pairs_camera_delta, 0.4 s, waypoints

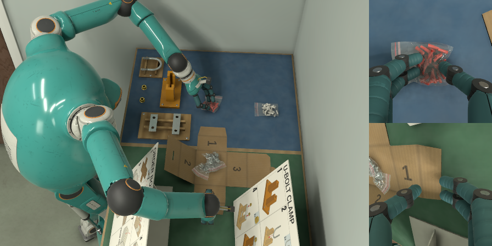R 80 285 1707, 5 19 98, -6 98 -19, 25, tips 0 -22 145, 12 20 147, -12 21 147. L 96 -80 2034, 52 62 58, -34 78 -53, 24, tips 0 20 146, 12 -19 147, -12 -23 147. Base. Camera 1557, 0 -63 -78

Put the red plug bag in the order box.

R: grip=+1 thumb thumb_x=+0 thumb_y=+0 thumb_z=+0 index index_x=+0 index_y=+0 index_z=+0 middle middle_x=+0 middle_y=+0 middle_z=-1 | L: position x=+0 y=+0 z=+0 grip=-17 thumb thumb_x=+0 thumb_y=-8 thumb_z=+0 index index_x=+0 index_y=+9 index_z=-1 middle middle_x=+0 middle_y=+9 middle_z=-1 | base forward=+0 left=+0 turn_left=+0.0
